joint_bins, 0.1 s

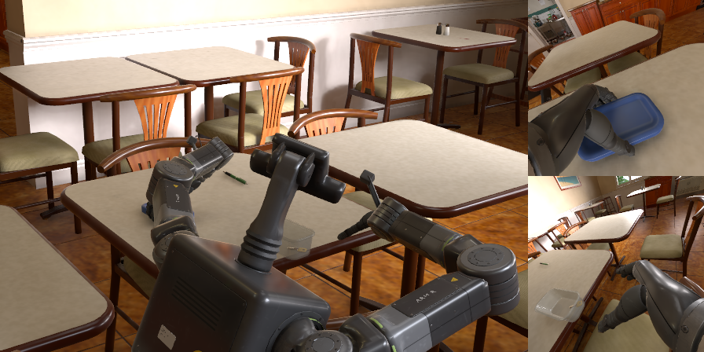R joints 129 10 -95 93 -119 38 -63, 591 212 852, -9 78 -61, 99 11 -1, 96, tips 15 -12 123, 21 106 124, 4 106 125, -13 107 122, -28 104 102. L joints -45 112 54 38 68 -111 148, 388 783 747, -8 35 -93, 100 1 -8, 93, tips 16 12 123, 21 -95 125, 4 -95 125, -12 -95 122, -28 -99 105. Torso joints 52. Camera -527 -943 1559, 55 76 -34, 81 -58 2

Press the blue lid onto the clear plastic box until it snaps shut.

128 128 128 128 128 128 128 255 128 128 128 128 128 128 128 128 128 128 128 128 128 128 128 128 128 128 128 128 128 128 207 128 128 128 128 127 128 128 128 128 128 128 128 128 128 128 128
